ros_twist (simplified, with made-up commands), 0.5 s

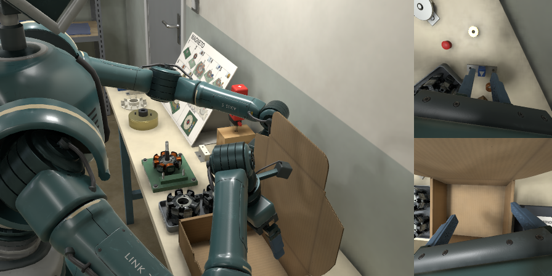R 417 -178 149, 36 10 -93, 26 -97 0, 110. L 566 72 60, -1 0 -100, 67 -75 -1, 32. Base. Camera 95 -741 720, 30 82 -49, 94 -33 3

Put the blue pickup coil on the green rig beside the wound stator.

right_twist: {linear: {x: 0.000, y: 0.000, z: 0.000}, angular: {x: 0.00, y: 0.00, z: 0.00}}
right_gripper: {position: 0.110}
left_twist: {linear: {x: -0.005, y: -0.003, z: -0.052}, angular: {x: 0.00, y: 0.00, z: -0.04}}
left_gripper: {position: 0.032}
cmd_vel: {linear: {x: 0.000, y: 0.000}, angular: {z: 0.000}}
